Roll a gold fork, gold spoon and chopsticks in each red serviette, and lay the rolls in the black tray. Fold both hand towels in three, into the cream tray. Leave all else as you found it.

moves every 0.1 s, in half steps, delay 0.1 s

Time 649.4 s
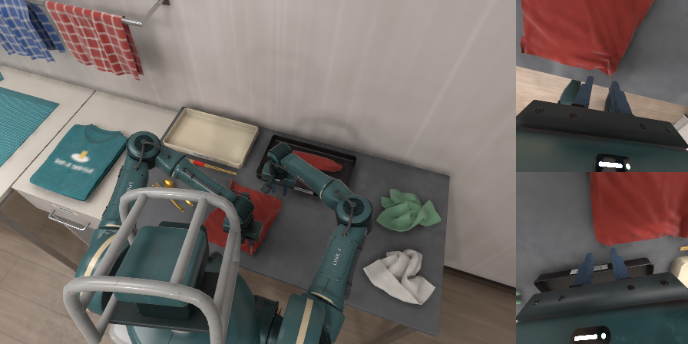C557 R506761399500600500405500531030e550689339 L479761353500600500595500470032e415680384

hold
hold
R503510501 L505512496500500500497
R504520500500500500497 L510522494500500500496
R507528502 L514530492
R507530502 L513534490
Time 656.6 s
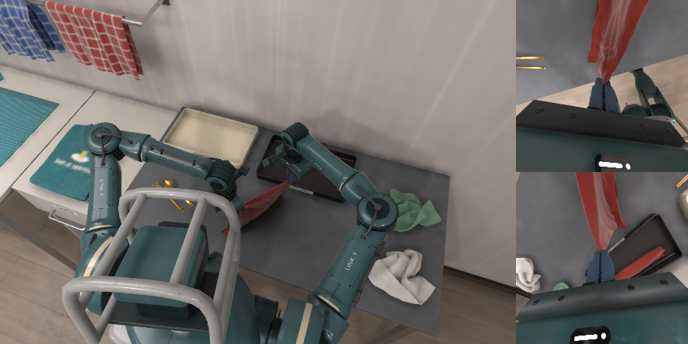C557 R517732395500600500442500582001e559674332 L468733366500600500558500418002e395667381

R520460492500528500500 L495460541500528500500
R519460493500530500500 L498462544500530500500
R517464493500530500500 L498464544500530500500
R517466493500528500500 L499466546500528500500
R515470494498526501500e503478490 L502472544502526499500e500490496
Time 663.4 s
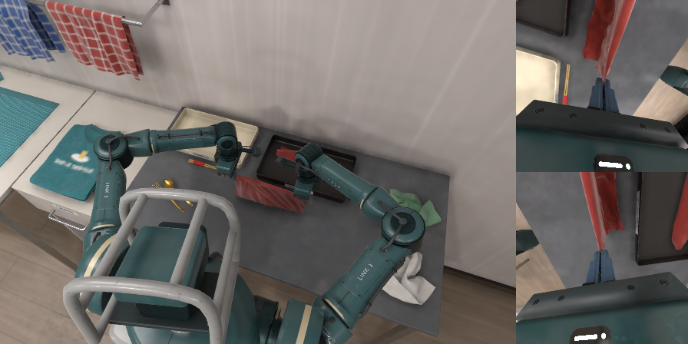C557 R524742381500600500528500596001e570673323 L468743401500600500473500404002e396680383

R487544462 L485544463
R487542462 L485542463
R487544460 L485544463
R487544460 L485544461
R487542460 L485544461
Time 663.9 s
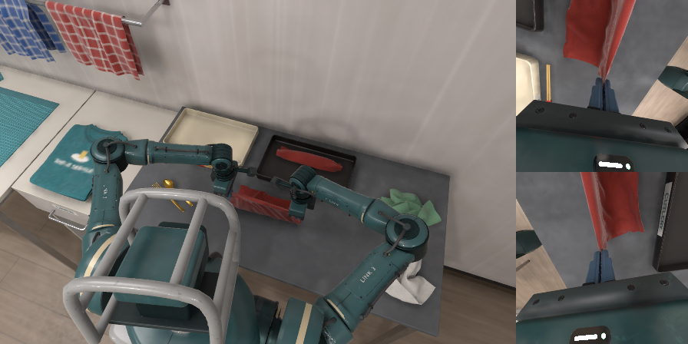C557 R521754371500600500528500596001e573677321 L465755390500600500473500404002e391684383

R487542460 L485542461
R487542460 L485542461
R487540462 L485540463
R487538462e499510503 L485538463e498512501
R487536462 L485536463499500503500
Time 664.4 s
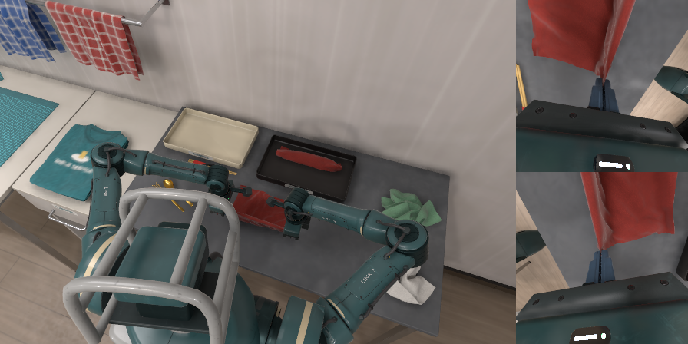C557 R517766359500600500528500596001e574682320 L460767379500600500472500404002e388690382

R488532464 L487532466
R489530468 L488530468
R491524471 L488526470
R489522472 L488524470
R489520472 L490518474
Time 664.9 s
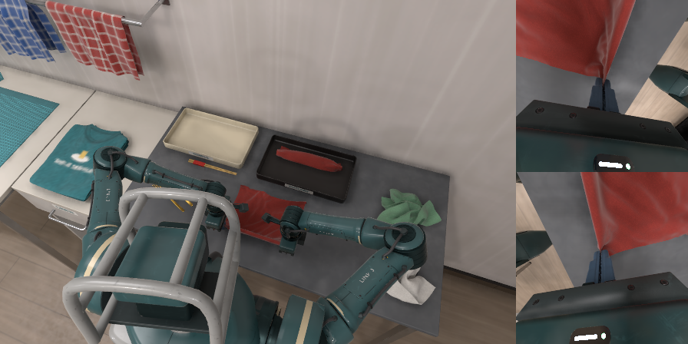C557 R514774351500600500528500596001e575686320 L457775370500600500472500404002e388694382

R492518473 L490516476
R492514475 L490516476
R493514477 L491514478
R493512477 L491512478
R494510479 L492512480
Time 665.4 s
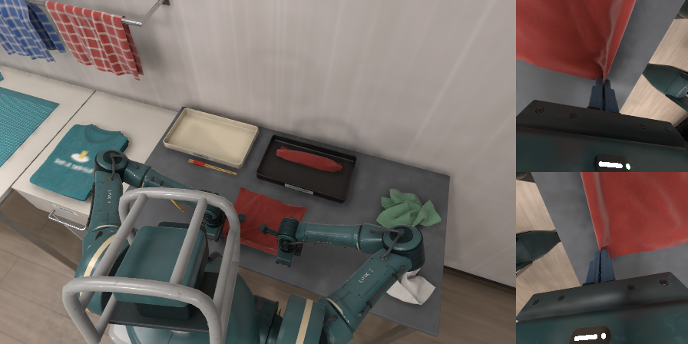C557 R511778344500600500528500596001e575689320 L455779363500600500473500404002e387697382

R495510483 L493510483
R495508487 L495508487
R497504493
hold
hold
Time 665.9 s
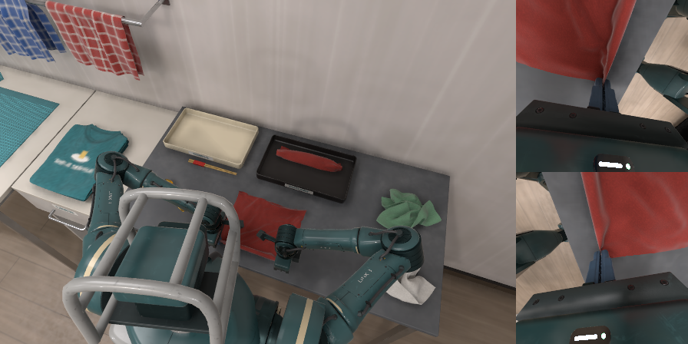C557 R510779341500600500528500596001e575691320 L454780360500600500473500404002e387698382

R499500498500500500515 L497500499500500500514
R499502498500500500508 L497502497500500500507
R499502496 L499502496
R499502496500500500503 L500502496
R498502494 L500502494500500500504
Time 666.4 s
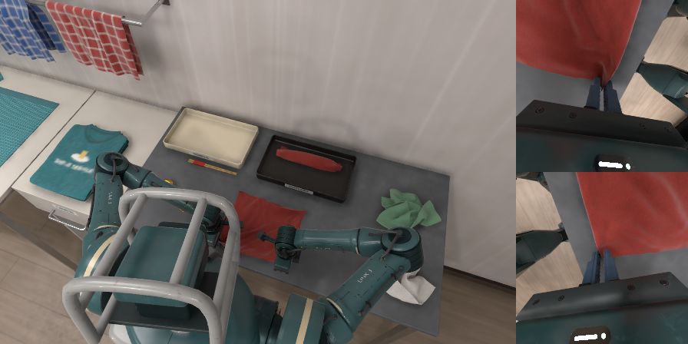C557 R510780340500600500528500596009e575691320 L454781360500600500473500404008e387698381

R498500494500500500505 L498500494500500500508
R497498493 L497498493
R496498491500500500504 L496498491500500500503
R496496489 L496496489
R495494487e497492503 L496494489500500500503
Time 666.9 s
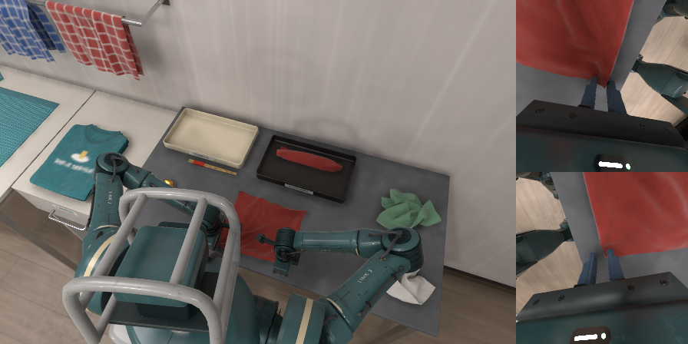C557 R509779338500600500528500596019e575691319 L453780357500600499473499404019e386699381

R496492491 L496490491e503490501
R498488494500500500503 L497488493
R497480499 L497480499
R497470503 L493468505
R495460509 L487456510
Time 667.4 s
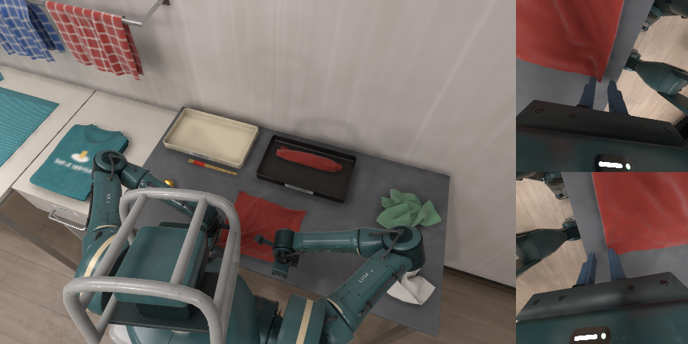C557 R509776336500600500528500596022e575689320 L452776356500600500473500404022e386697381

R494454511 L484450513500500500504
R495456509 L485454512
R495464509 L489462511
R498480505 L494478507
hold
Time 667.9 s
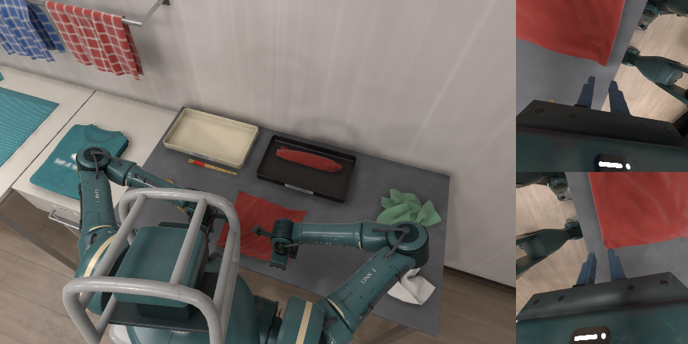C557 R507765339500600500528500596022e575682319 L448765359500600500473500404026e379690380

hold
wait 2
R489500511500504500500 L490498513500486500500
R481500523500506500500 L481494527500470500500
R473500530500508500500 L474490538500462500500
R471500531500508500500 L473490541500464500500
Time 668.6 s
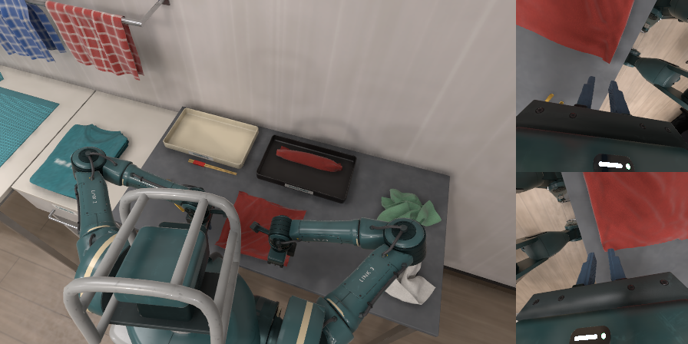C557 R505764341500600500530500595022e573682321 L446764362500600500483500401026e375689378

R470498533500508500500 L471490541500464500500
R469498536500508500500e467496530 L468488545500462500500e460488481
R465500537500508500500 L465488548500462500500
R464500540502510499500 L464486551500462500500
R463498542500510500500 L465486553500462500500
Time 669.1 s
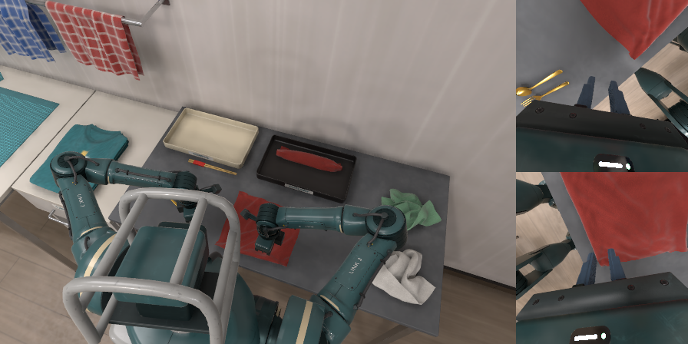C557 R496764350500600500537500593022e564683330 L438761374500600499519499402026e365687372

R464498544500508500500 L463486553500462500500
R461500543500508500500 L462486556500462500500
R459500544503508501500 L462486556502462499500
R460498546503508501500 L460486557503462501500
R460498546500508500500 L460486557501462502500
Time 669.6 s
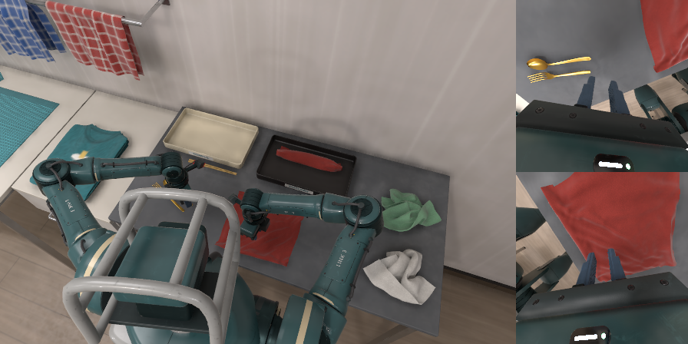C557 R486764362500600500545500589022e553685337 L427757389500600500552500415026e357686366

R460500546500508500500 L460486557500462500500
R460500546500508500500 L460486557500462500500
R459498544502508499500 L462486556500464500500e496488495
R461498543502508499500 L464486555500466500500e497490497
R463498542501508502500 L463486553500464500500e500498500
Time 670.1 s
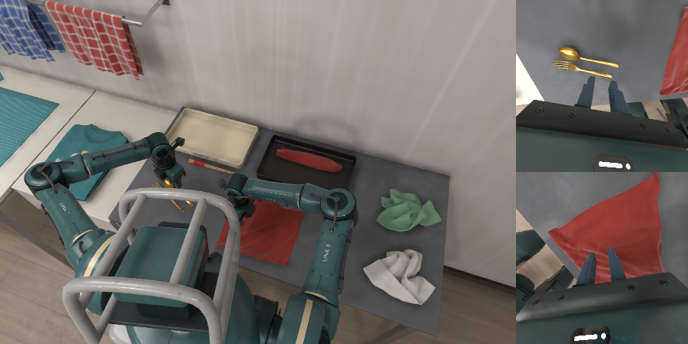C557 R473764375500600500553500585022e537688344 L415753406500600500581500442026e354685364

R464500540501508502500 L464488551500466500500e500500500
R466500539502508499500 L468488549500466500500e503498503
R467498537502508499500 L469488547500468500500e507496506
R468498534500506500500 L469490542501470502500e506492504
R472500533500506500500 L471490541501470502500e506498504
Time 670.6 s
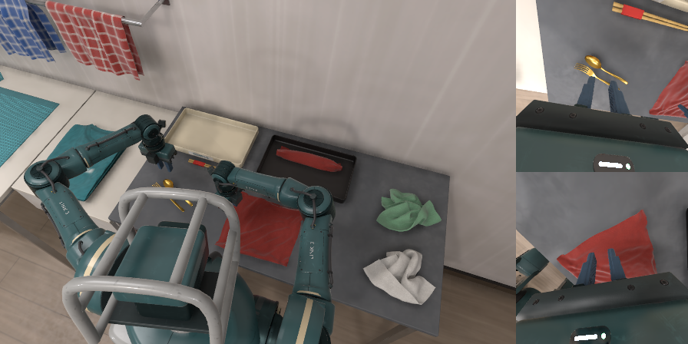C557 R464763385500600500558500581022e526690347 L406750418500600499595499468026e355684364

R475498529503508501500 L474490538502470499500e507500506
R476498527503506501500 L476492533500470500500
R479500523500506500500 L481492529500472500500
R484500519500506500500 L485494523500476500500
R491500510 L490498513500486500500
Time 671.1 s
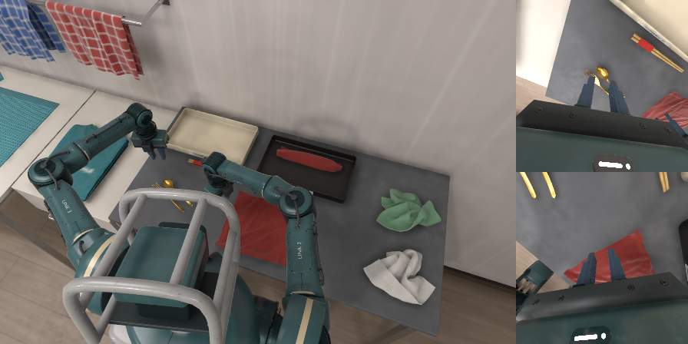C557 R457763393500600500563500577022e515692347 L400747428500600499600500495026e357684366

hold
hold
hold
L500500500
hold
R501500502
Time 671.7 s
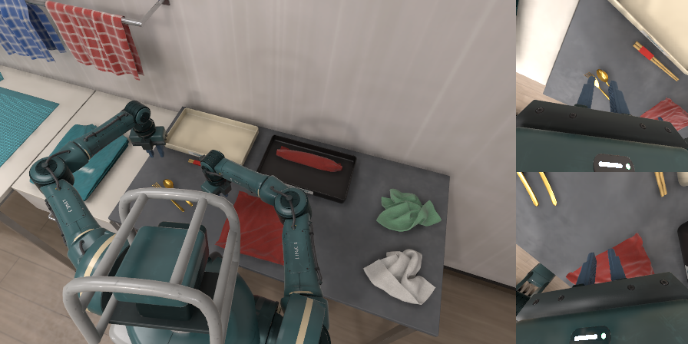C557 R456763394500600500564500577022e513692347 L398747429500600499600500502026e357684367

hold
R501500502
hold
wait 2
B500501500
B500505500
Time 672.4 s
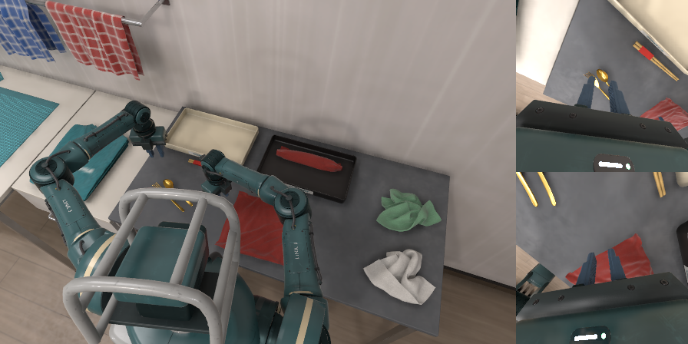C557 R456763394500600500564500577022e513693347 L398747429500600500600500501026e357684367

B500510500
B500516500
B500521500
B500526500
B500529500
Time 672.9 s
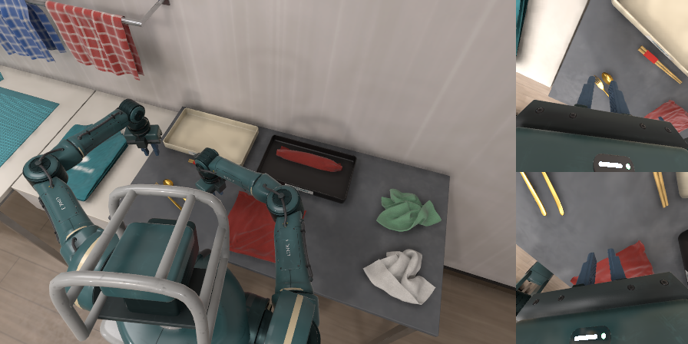C557 R450763396500600500564500577022e507693349 L392747431500600500600500501026e351684369

B500532500
B500534500
B500536500
B501536500
B501535500
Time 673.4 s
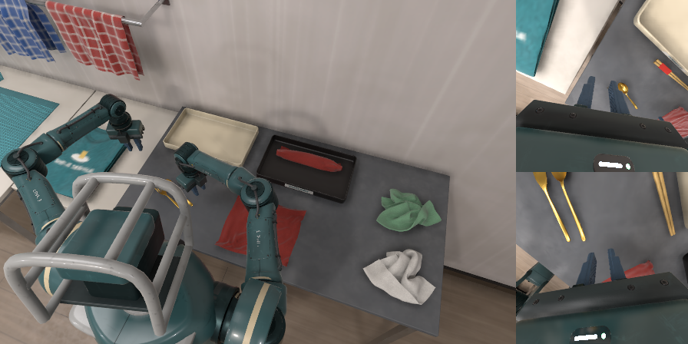C557 R431763403500600500564500577022e486693357 L373747438500600500600500501026e331684376

R500500500 B500534500
B500532500
B500529500
B500525500
B500521500
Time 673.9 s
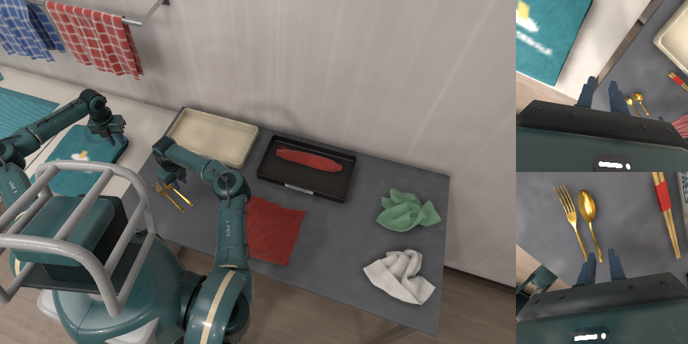C557 R416763408500600500564500577022e473693361 L358747443500600500600500501026e317684381

B500516500
B500511500
B500505500
hold
hold
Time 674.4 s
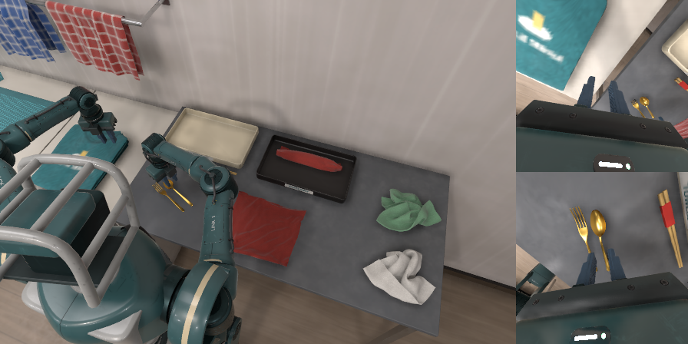C557 R409763411500600500564500577022e466693364 L351747446500600499600500501026e310684383

hold
hold
R500502500
R501512497500498500500
R504522494
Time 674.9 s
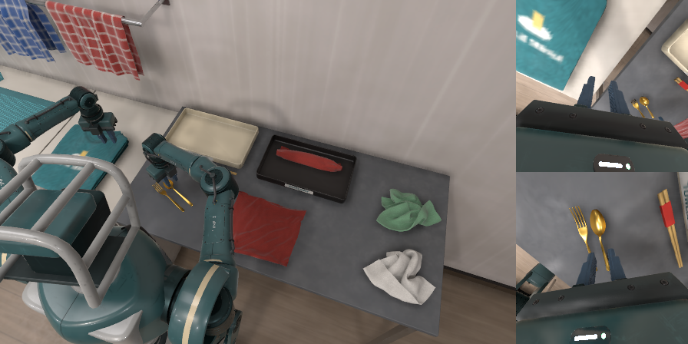C557 R409763411500600500564500577022e466693364 L351747446500600500600500502026e310684383

R505530491500496500500
R504534494500496500500
R502532495
R502530495500498500500
R501528497
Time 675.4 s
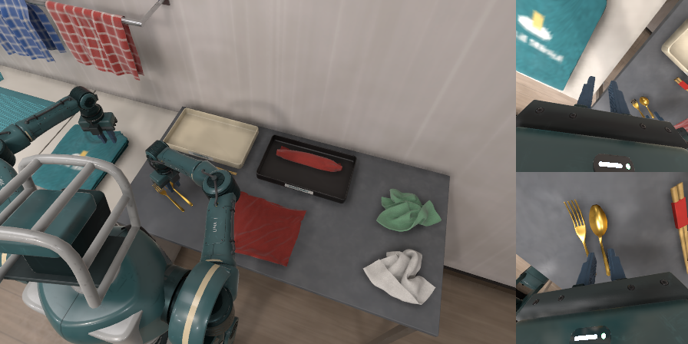C557 R410772409500600500562500578022e467697364 L351747446500600500600500501026e310684383

R500528500
R500524500
R499522498
R500518500
R501512502
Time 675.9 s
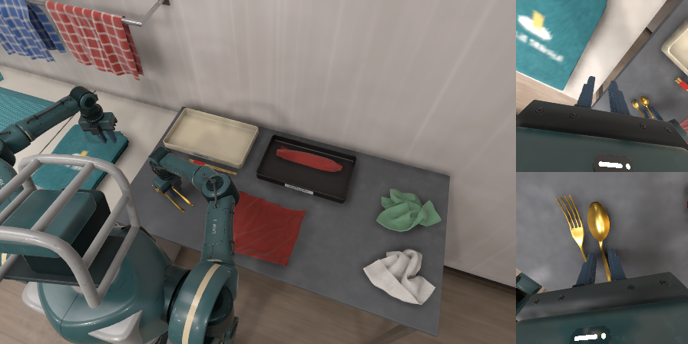C557 R410778409500600500562500579022e466701363 L351747446500600500600500501026e310684383

R500506500
hold
hold
R500500500500500500496
hold
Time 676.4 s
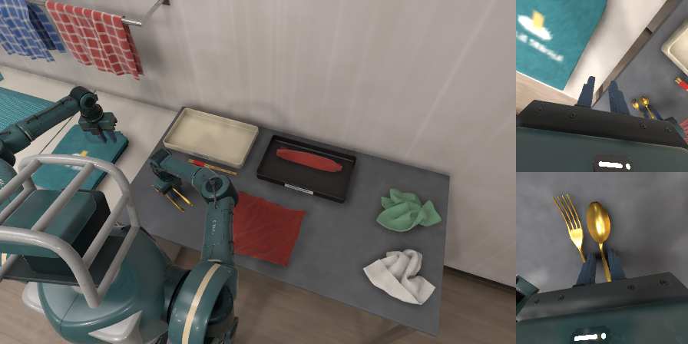C557 R410780409500600500562500579022e465702363 L351747446500600500600500501026e310684383

hold
hold
R500500500500500500492
hold
R500500500500500500496
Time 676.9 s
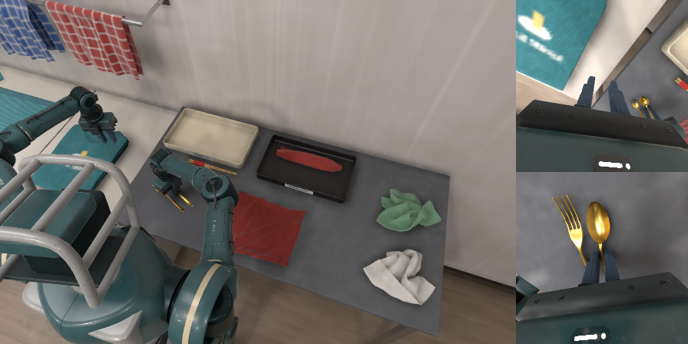C557 R410780409500600500562500579010e465702363 L351747446500600500600500501026e310684383

hold
R500500500500500500497
hold
hold
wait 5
R500484500
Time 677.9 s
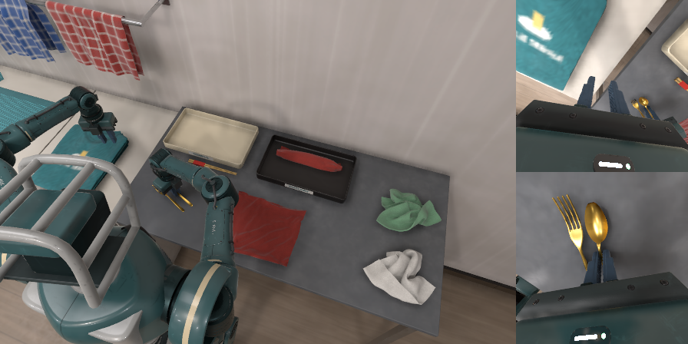C557 R410780409500600500562500579006e465702363 L351747446500600500600500501026e310684383

R500468500
R500458500
R500454500
R500458500
R502464499
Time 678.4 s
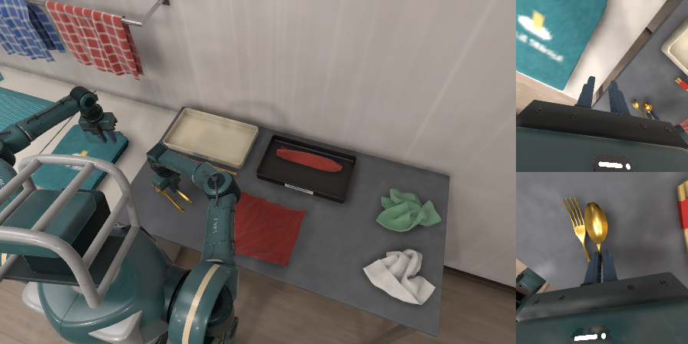C557 R410772409500600500562500579006e467697364 L351747446500600500600500501026e310684383

R509474496 L505500502500496500500
R520480492500498500500 L514500503500492500500
R537484484500494500500 L526502505500486500500
R551484476500492500500 L535502508500480500500
R566484470498492501500 L545502510500474500500
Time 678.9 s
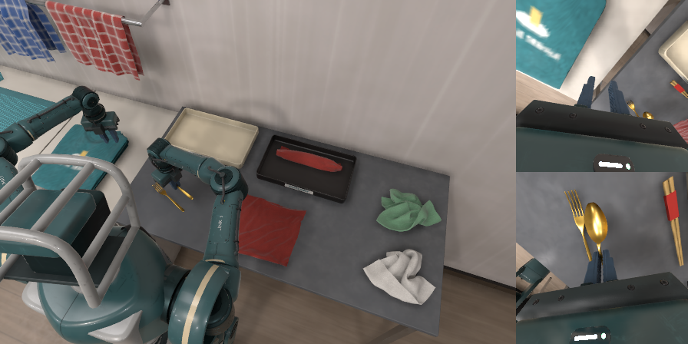C557 R416764406500600501559500581006e478691363 L355747447500600499600500510026e313684386

R577486466497492499500 L549502511500470500500
R583488461497490499500 L554504511500468500500
R588490457500488500500 L560506511500466500500
R588492457498488501500 L562504510500466500500
R589492459497490499500 L563504507500466500500
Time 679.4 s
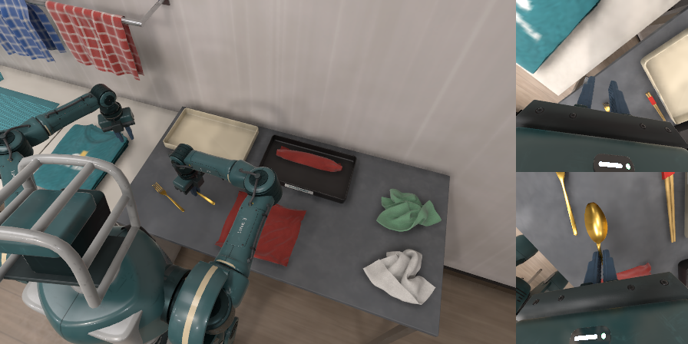C557 R438761396500600501551500586006e502686356 L369749450500600499592500539026e324684393

R585494460497492499500 L560506506500468500500e544494519
R578498463500492500500 L556506501500470500500
R574500464500492500500 L556506500502472499500
R572500465500494500500 L556510495502474499500
R574500464497494499500 L562514493502476499500
